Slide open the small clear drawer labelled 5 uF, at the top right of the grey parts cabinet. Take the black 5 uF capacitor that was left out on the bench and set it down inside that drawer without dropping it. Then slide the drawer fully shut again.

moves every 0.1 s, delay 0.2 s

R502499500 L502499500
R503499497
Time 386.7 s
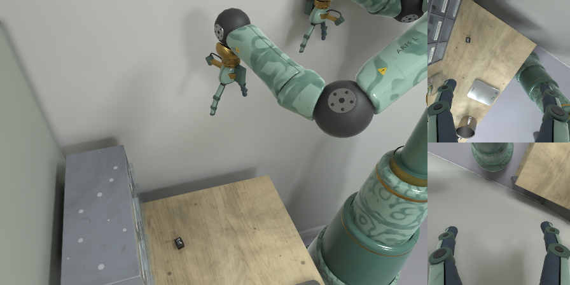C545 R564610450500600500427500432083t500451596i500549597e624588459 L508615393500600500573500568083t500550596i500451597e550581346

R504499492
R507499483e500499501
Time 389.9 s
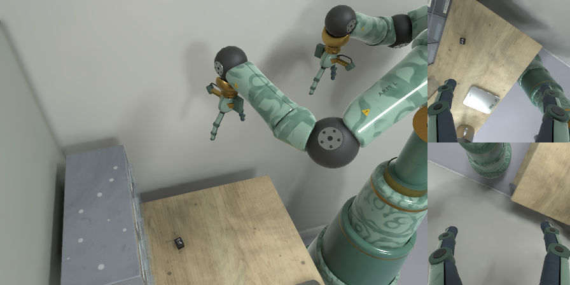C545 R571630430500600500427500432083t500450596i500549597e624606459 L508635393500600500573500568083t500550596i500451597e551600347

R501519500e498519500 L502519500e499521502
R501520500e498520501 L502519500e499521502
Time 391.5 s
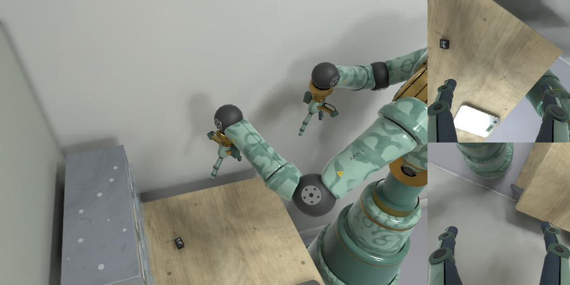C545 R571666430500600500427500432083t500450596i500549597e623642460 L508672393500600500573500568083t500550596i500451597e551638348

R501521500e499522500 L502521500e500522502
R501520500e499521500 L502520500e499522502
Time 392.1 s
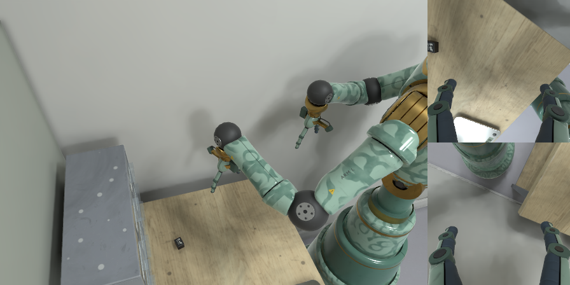C545 R571680430500600500427500432083t500450596i500549597e622656460 L508685393500600500573500568083t500550596i500451597e551653348

R502523499e499522500 L502520500e499522502
R501522500499500499500e498522500 L501519500e499522502
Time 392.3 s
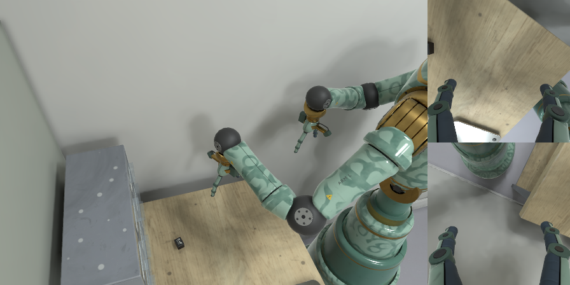C545 R571685430500600500427500432083t500450596i500549597e622661460 L508690393500600500573500568083t500550596i500451597e551657348

R501522500e498522500 L501519500e499522502
R501521500e498522500 L501518500e499522502
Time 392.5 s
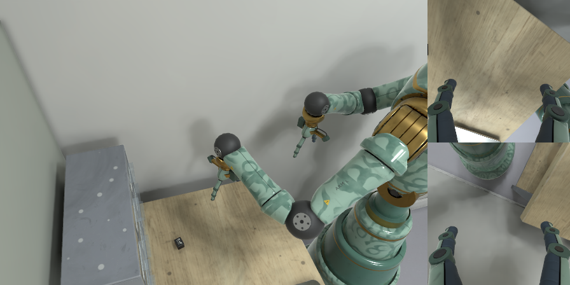C545 R571690430501600499427500432083t500450596i500549597e622666460 L508694393500600500573500568083t500550596i500451597e551662348

R502518500499500500500e498521501 L502516500e499522502
R502514500e497518501 L502512500e499519502
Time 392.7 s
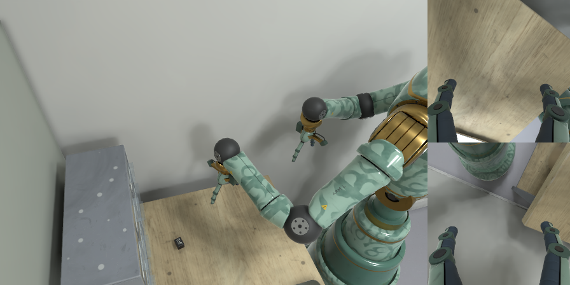C545 R571695430501600499427500432083t500450596i500549597e622671460 L508699393500600500573500568083t500550596i500451597e551667348

R502510500e498512500 L502508500e499513502
R501506499e498506499 L501505500e500508502
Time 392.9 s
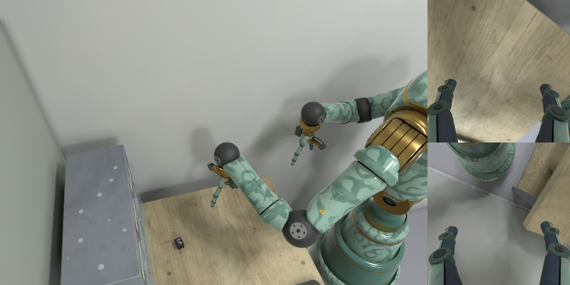C545 R571698430502600498427500432083t500450596i500549597e622676461 L508702393500600500573500568083t500550596i500451597e551672348

Le500503502
R502501500500500499500
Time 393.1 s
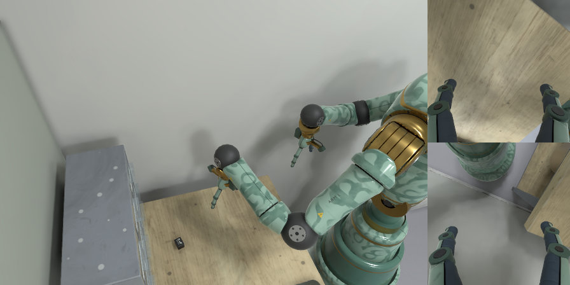C545 R571700430502600498427500432083t500450596i500549597e622679461 L508703393500600500573500568083t500550596i500451597e551675349

hold
R501500500500500500500
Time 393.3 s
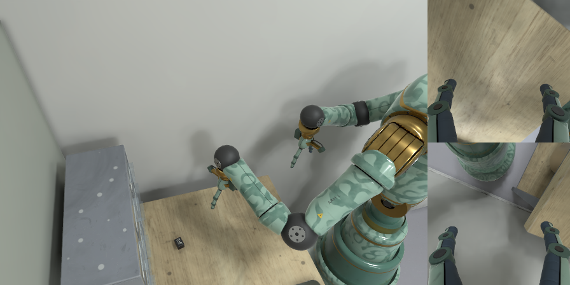C545 R571701430502600498427500432083t500450596i500549597e621679461 L508704393500600500573500568083t500550596i500451597e551676349

hold
L501498499500500501500t500495500i500507500
L499495498501502504500t500488500i500512500e498495494
L496492498502505508500t500488500i500512500e497490487
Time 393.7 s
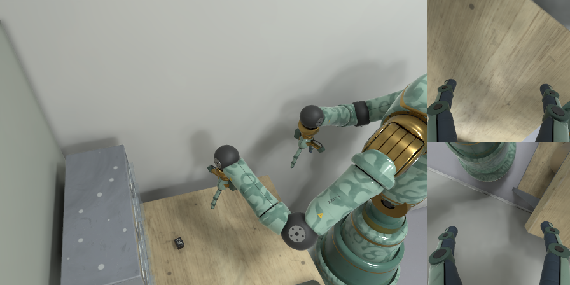C545 R571701430502600498427500432083t500450596i500549597e621679461 L508704393500600500573500568083t500550596i500451597e551676349

L494488497503507513500t500490500i500511500e499490485
L492485497504508516500t500493500i500511500e502492485
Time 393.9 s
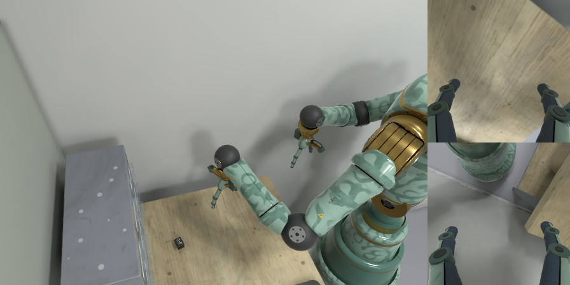C545 R571701430502600498427500432083t500450596i500549597e621679461 L507703393498600501574501567077t500545597i500457597e551675348

L490484497504508517500t500495500i500511500
L490484496504508517500t500495500i500511500
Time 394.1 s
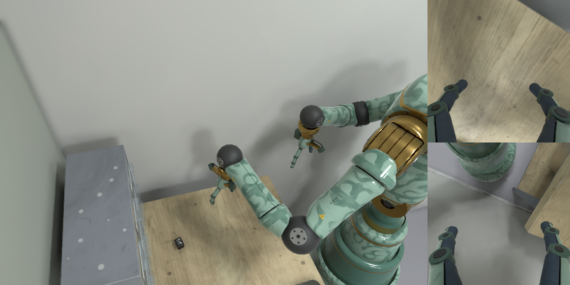C545 R571701430502600498427500432083t500450596i500549597e621679461 L506701392489599503577507564063t500537597i500464597e551673344

L490483496503508517500t500495500i500511500
L489483496503508517500t500493500i500512500
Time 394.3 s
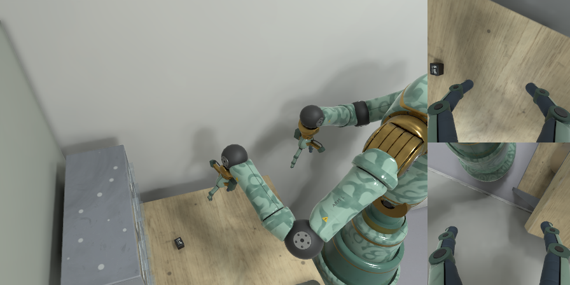C545 R571701430502600498427500432083t500450596i500549597e621679461 L503698392477597507579515559053t500533597i500470597e552671341

L488483497503507518500t500492500i500505500e508503494
L488482497503507518500t500492500i500506500
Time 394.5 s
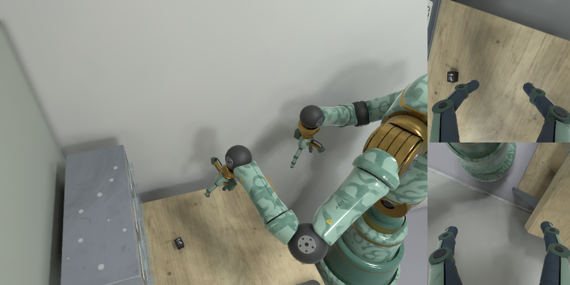C545 R571701430502600498427500432083t500450596i500549597e621679461 L501694391465593511580524555044t500531597i500476597e553670338

L488481496502506518500t500488500i500504500
L487481496501505518500t500495499i500511497
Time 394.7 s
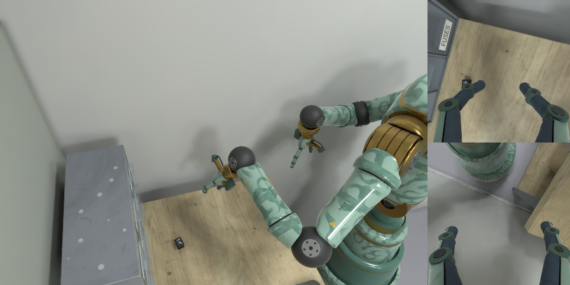C545 R571701430502600498427500432083t500450596i500549597e621679461 L497690390454587515580533551034t500526597i500482597e555670336

L486481497501505518500t500485495i500524489
L484480497500505519500t500494498i500507497
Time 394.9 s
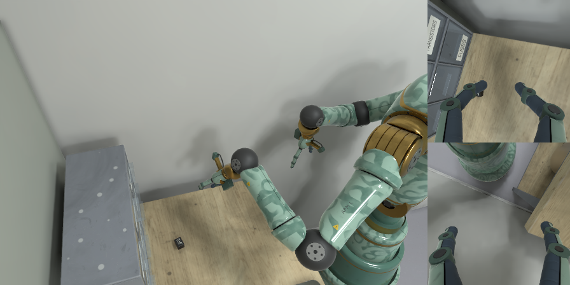C545 R571701430502600498427500432083t500450596i500549597e621679461 L494686389444580519577543548026t500521597i500484597e556671334

L483478497499504519500t500499501i500494502
L483477497498503518500
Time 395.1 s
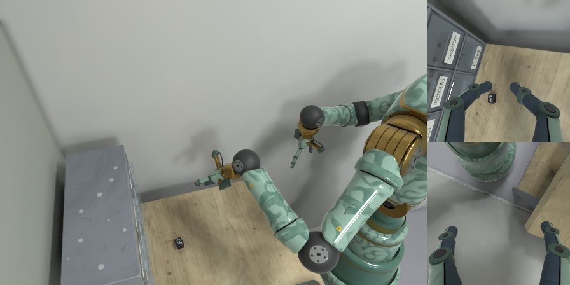C545 R571701430502600498427500432083t500450596i500549597e621679461 L491682389434572522572552545012t500515596i500492595e558671333

L481475497495502518500
L479474498493501518500
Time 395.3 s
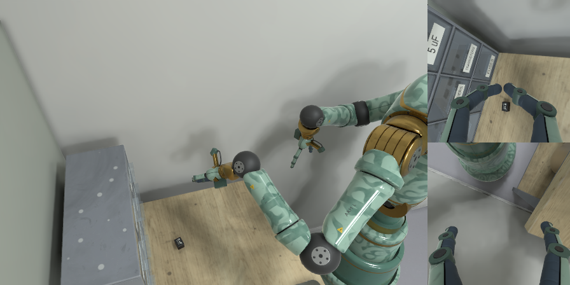C545 R571701430502600498427500432083t500450596i500549597e621679461 L487678388425562523565563543005t500511595i500496593e558670333

L478474499490501516500
L480475498489500513500
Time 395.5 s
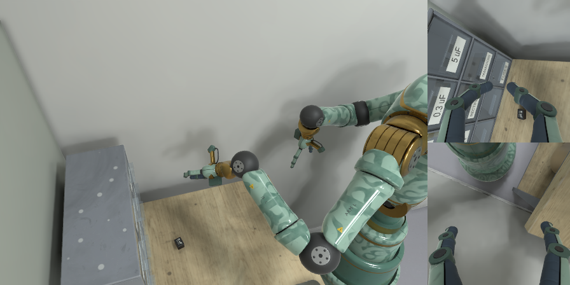C545 R571701430502600498427500432083t500450596i500549597e621679461 L482672388418553523557572539015t500514596i500488596e557669333

L485481499491499509500
R502499500 L491487500493499505500i500499500
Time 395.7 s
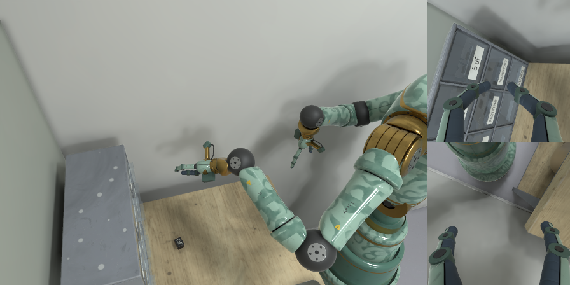C545 R571701430502600498427500432083t500450596i500549597e621679461 L477667387412544520548581533017t500514597i500487596e554667333

L496493499
L500497499
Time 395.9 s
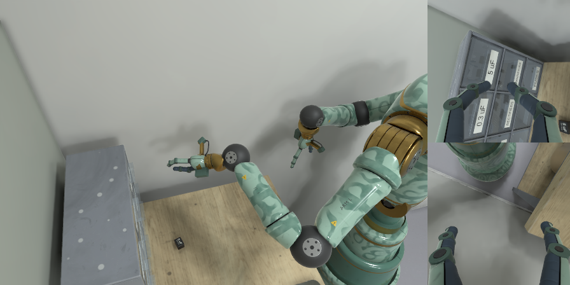C545 R571701430502600498427500432083t500450596i500549597e621679461 L473662387409539517542587528017t500514597i500487597e552664334

hold
hold
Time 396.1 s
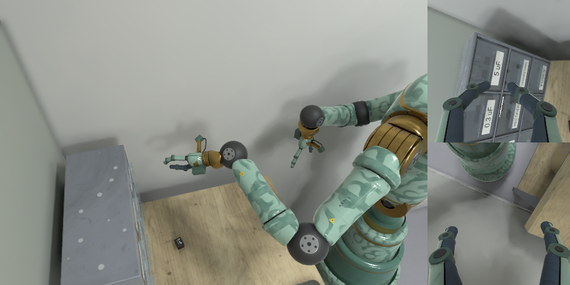C545 R571701430502600498427500432083t500450596i500549597e621679461 L472661387409538515540588525017t500514597i500486597e550663334

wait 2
L503499500
L503498500
L503498499500500501500
